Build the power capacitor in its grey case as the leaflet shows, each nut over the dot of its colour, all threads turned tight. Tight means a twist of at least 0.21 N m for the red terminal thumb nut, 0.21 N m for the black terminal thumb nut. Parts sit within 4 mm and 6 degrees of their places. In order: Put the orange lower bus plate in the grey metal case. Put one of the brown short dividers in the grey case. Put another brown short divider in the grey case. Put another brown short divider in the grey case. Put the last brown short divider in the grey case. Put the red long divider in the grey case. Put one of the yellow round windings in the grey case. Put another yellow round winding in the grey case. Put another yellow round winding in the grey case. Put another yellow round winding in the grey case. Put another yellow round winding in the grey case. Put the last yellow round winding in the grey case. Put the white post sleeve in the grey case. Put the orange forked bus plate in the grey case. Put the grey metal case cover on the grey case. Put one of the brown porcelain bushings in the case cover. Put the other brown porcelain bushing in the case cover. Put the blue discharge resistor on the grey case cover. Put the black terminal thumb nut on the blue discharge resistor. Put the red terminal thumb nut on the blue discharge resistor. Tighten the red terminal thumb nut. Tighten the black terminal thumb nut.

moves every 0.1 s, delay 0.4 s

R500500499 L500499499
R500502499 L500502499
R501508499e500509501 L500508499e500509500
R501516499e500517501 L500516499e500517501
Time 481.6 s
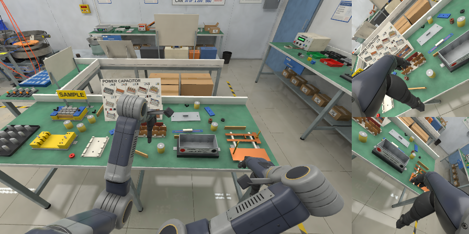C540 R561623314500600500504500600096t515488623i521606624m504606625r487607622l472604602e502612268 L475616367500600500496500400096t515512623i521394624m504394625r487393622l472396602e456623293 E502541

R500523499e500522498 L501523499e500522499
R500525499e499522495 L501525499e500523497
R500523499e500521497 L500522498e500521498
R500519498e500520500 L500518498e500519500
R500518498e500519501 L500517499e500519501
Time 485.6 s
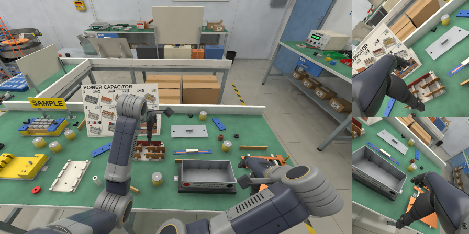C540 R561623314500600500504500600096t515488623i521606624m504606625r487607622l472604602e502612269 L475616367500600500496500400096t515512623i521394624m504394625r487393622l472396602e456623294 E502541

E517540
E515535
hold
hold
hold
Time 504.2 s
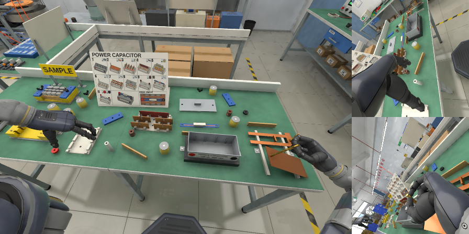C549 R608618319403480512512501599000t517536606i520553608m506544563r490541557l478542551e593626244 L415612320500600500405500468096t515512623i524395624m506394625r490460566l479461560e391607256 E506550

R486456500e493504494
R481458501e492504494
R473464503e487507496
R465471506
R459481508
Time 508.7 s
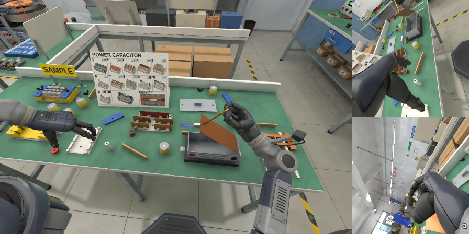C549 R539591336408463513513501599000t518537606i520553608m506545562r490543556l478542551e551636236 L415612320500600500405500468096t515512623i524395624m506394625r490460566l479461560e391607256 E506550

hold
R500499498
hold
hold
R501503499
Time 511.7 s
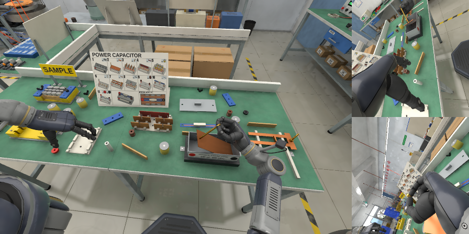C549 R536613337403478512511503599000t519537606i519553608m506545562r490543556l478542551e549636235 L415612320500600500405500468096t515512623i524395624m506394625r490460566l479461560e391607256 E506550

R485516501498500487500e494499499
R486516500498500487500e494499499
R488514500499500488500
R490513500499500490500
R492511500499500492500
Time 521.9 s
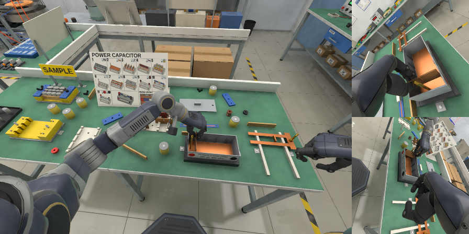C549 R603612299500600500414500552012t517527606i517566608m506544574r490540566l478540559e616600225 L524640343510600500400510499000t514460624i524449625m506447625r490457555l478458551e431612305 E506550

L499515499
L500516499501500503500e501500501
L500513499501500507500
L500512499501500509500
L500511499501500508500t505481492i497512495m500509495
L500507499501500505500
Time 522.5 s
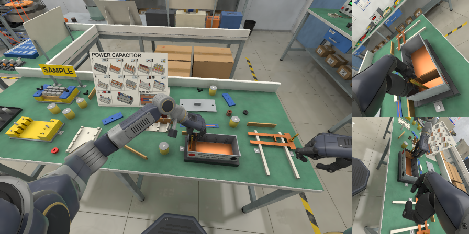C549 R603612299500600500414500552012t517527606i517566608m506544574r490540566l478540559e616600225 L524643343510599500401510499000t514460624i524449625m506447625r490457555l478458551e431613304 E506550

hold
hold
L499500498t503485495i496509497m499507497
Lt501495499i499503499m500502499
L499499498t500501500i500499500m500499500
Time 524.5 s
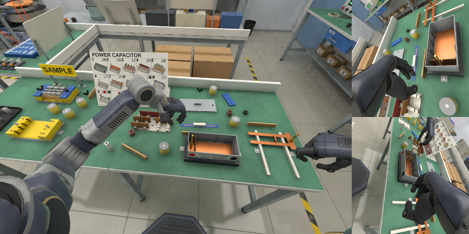C549 R603612299500600500414500552012t517527606i517566608m506544574r490540566l478540559e617600225 L494628355498600500419498441021t515471624i524435625m507436625r490459564l478461559e416609300 E506550

L445516520500467500500e497509482
L451519518500468500500e501509486
L468523512500480500500
L485524505501493501500
L495515501
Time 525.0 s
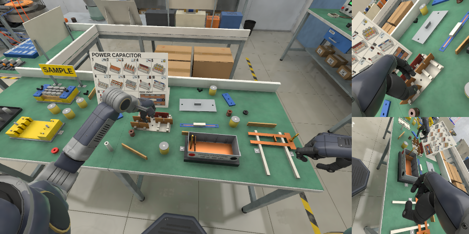C549 R603612299500600500414500552012t517527606i517566608m506544574r490540566l478540559e617600225 L464637367499600499471499404021t515471624i524435625m507436625r490460566l479461559e412617286 E506550

L499505499
L500500499
hold
hold
hold
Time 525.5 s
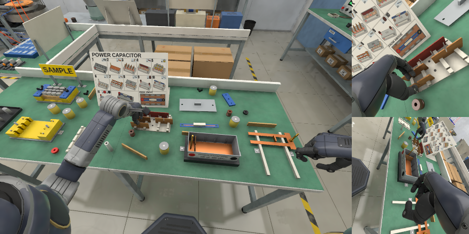C549 R603612299500600500414500552012t517527606i517566608m506544574r490540566l478540559e617600225 L455646370499600500489500401021t515471624i524435625m507436625r490460566l479461559e413621281 E506550

L499505499500500499500t500496500i500504500m500505500
L499510498
L499513498t500496500i500504500
L499512499t500496500i500504500m500505500
L499507499i500504500m500505500
Lt500496500i500504500m500505500
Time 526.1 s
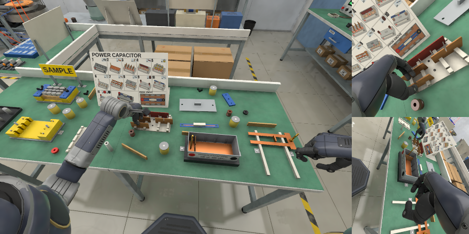C549 R603612299500600500414500552012t517527606i517566608m506544574r490540566l478540559e617600225 L455647370500600500489500401017t515469624i524437625m507438625r490460566l479461559e414621280 E506550

Lt500496500i500505500m500505500
Lt500496500i500505500m500505500
Lt500496500i500505500
Lt500499500i499501500m500501500
Lt501491497i499503499m499504498r500500499l500500499
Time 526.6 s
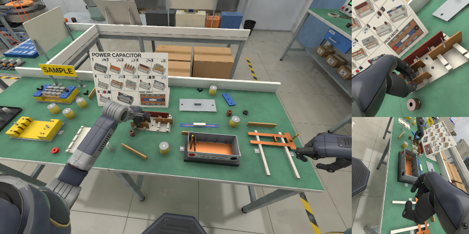C549 R603612299500600500414500552012t517527606i517566608m506544574r490540566l478540559e617600225 L454651370500600500489500401004t515463624i524443625m507446625r490460566l479461559e415623278 E506550

Lt502483493i498506497m499508495r500500497l500500497
Lt502479491i498509496m499511494
Lt502481492r500500497
L500497499t502480492i498509496m498512494r500500497l501499498
L500485499l501499498
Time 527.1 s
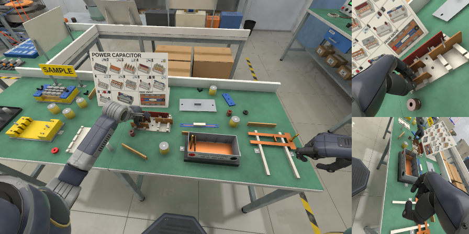C549 R603612299500600500414500552012t517527606i517566608m506544574r490540566l478540559e617600225 L454651370500600500489500401000t515461624i524447625m506447626r490460565l479460558e415623278 E506550

L501472500r500500497l500499498
L507460500500501499500e490483522
L518455500500505499500m500511494r500499497l500500498
L533464502500515499500
L546477503501525499500t502480492l500499498
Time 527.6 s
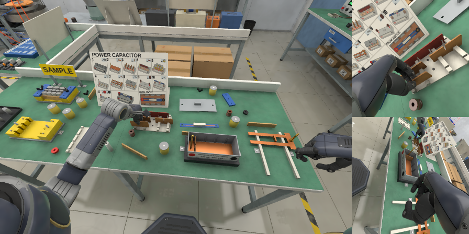C549 R603612299500600500414500552012t517527606i517566608m506544574r490540566l478540559e617600225 L455647370500600500489500401000t515460624i524448625m505448625r490460561l479460555e415622279 E506550

L554488503501528499500
L557493502501528498500r499499499l500499498e513485527
L558495498501528498500e515486525
L557496492502529498500e518488523
L556496484502530497500r500499499e519491519
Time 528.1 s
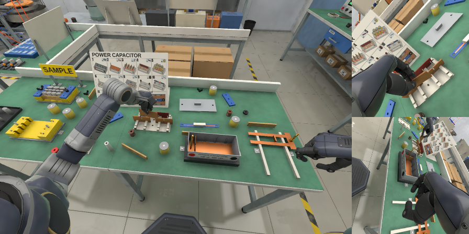C549 R603612299500600500414500552012t517527606i517566608m506544574r490540566l478540559e617600225 L475629371501600500458501409000t515460624i524448625m506448625r490459557l478459552e414611296 E506550

L553496477501530497500
L548496469501530498500
L544496462502529498500
L541495458502528498500
L538496455501527498500
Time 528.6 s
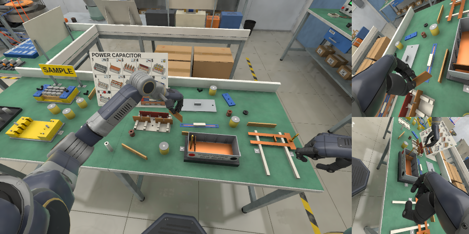C549 R603612299500600500414500552012t517527606i517566608m506544574r490540566l478540559e616600225 L507627366505600500416504445000t515460624i524448625m506448625r490458556l478458551e424605308 E506550

L535499456501527498500e519497508
L531504461500525498500e519497507
L520512475500515498500
L508518488500505499500
L501513496
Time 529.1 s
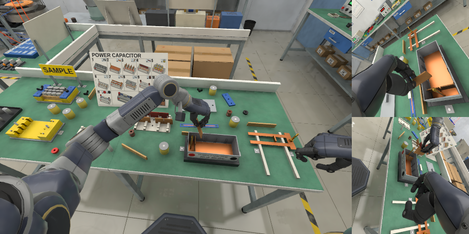C549 R603612299500600500414500552012t517527606i517566608m506544574r490540566l478540559e616600225 L530625343508600500400508497000t515460624i524448625m506448625r490458556l478458551e435604313 E506550

hold
hold
L499499499t501480492i498508497r500499500
L499499499500501500500
L499501499501502503500
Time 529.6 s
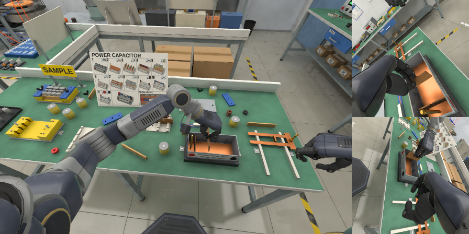C549 R603612299500600500414500552012t517527606i517566608m506544574r490540566l478540559e616600225 L535631336509600499401509510000t515460624i524448625m506448625r490458556l478458551e438606312 E506550

L500503499503503505500
L500506499
L499508499501501501500
L499510499
L499512499
L499513499
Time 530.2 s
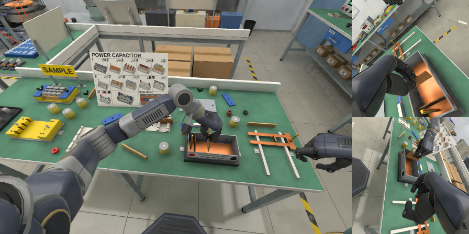C549 R603612299500600500414500552012t517527606i517566608m506544574r490540566l478540559e616600225 L535632336505600500401505513000t515460624i524447625m506448625r490457556l478458551e440604313 E506550

L499511499
L499506499
hold
hold
L499509499
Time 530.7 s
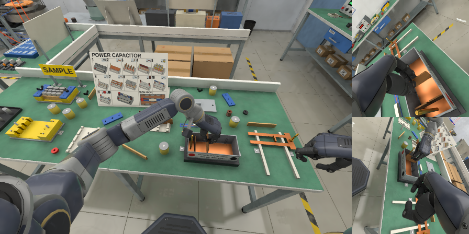C549 R603612299500600500414500552012t517527606i517566608m506544574r490540566l478540559e616600225 L535638336504600501401504514000t515460624i524447625m506448625r490457556l478458551e440607312 E506550

L499519499
L499523499e499506495
L499520499
L499511499
Lt500481492
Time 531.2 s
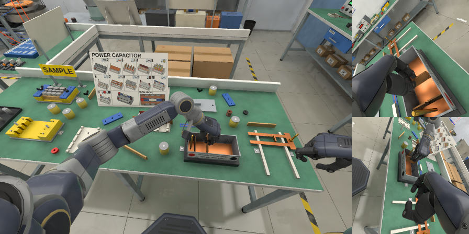C549 R603612299500600500414500552012t517527606i517566608m506544574r490540566l478540559e616600225 L535643336504600501401504514000t515460624i524447625m506448625r490457556l478458551e440609310 E506550

hold
hold
Lt500490496i499504498m500506497
L499498499t501500500i500500501m500501500
L499497499t500501500i500498500m500498500
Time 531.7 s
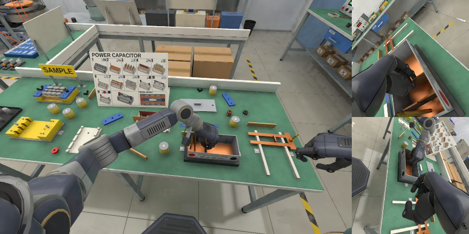C549 R603612299500600500414500552012t517527606i517566608m506544574r490540566l478540559e616600225 L536650336504600501401504514000t515460624i524447625m506448625r490457556l478458551e440611309 E506550

L499495500t500502500i500497500m500497500
L499483500t500503499i500496499m500496499
L498470500500499500500t500508500i500492500m500490500r500501502l500501501
L497464506500496500500t500508500i500491500m500490500r500500504l500502505
L494465516500491500500r500501504l500501504
L490479531499481500500r500503504l501502504
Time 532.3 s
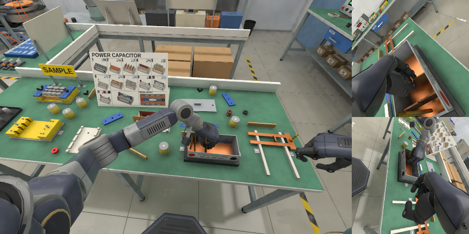C549 R603612299500600500414500552012t517527606i517566608m506544574r490540566l478540559e616600225 L535648336504600501401504514003t515463624i524445625m506446626r490457556l478458551e439610310 E506550

L485495545499471501500r500502504l501501504e494493504
L482503551499467501500r500501505l501501504e494495502
L480504549500467500500e496497501
L475504543500467500500r500500502e494500499
L469504536500467501500r500500501l500500501
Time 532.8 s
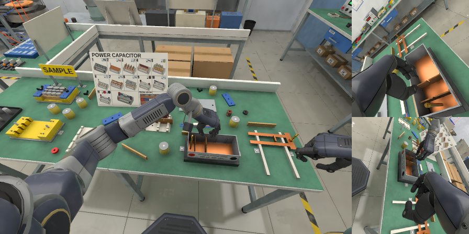C549 R603612299500600500414500552012t517527606i517566608m506544574r490540566l478540559e616600225 L532633347503600501400504492020t515471624i524436625m506435625r490459561l478461555e438604314 E506550

L462504528500466501500m501500500
L456505520500466500500
L450505512500467500500
L446505507500467501500e483512484
L447507504499467501500e486511485
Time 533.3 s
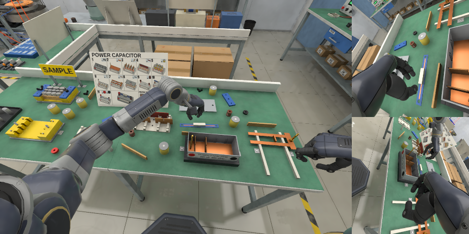C549 R603612299500600500414500552012t517527606i517566608m506544574r490540566l478540559e616600225 L519635371501600501424501435021t515471624i524436625m506435625r490460566l479461559e433605312 E506550

L452511502499469501500e491511485
L468517501500481501500
L484521499500494501500
L494515499
hold
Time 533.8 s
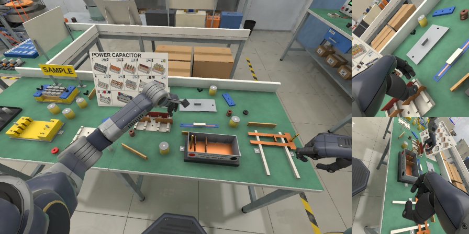C549 R603612299500600500414500552012t517527606i517566608m506544574r490540566l478540559e617600225 L492639377501600500478501402021t515471624i524436625m507435625r490460566l479461559e426612303 E506550

hold
hold
L499505498t500497501i500503501m500505500
L499511498500500501500t500496501i500504501
L499513498t500496500i500505500m500506500
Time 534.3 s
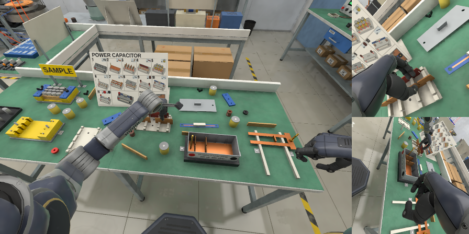C549 R603612299500600500414500552012t517527606i517566608m506544574r490540566l478540559e616600225 L485646377500600500489500401021t515471624i524436625m507435625r490460566l479461559e425614300 E506550

L499511498t500494500i500507500m500506500
L499507499t500494500i500507500m500506500
Lt500495500i500506500m500506500
Lt500494499i500507499m500506499
Lt500494499
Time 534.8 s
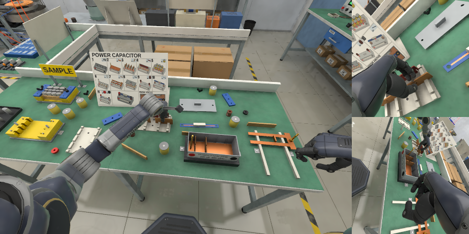C549 R603612299500600500414500552012t517527606i517566608m506544574r490540566l478540559e616600225 L485650377499600500489500401012t515467625i524440626m507441626r490460566l479461559e426616298 E506550

Li499503499m499502499
Lt501487495i498506497m499505497r500500498l500499498
Lt502480492i497509496m499509495r500500497l501500497
Lt503478490i497511495m499510494
Lm499511494r500500497l501499497
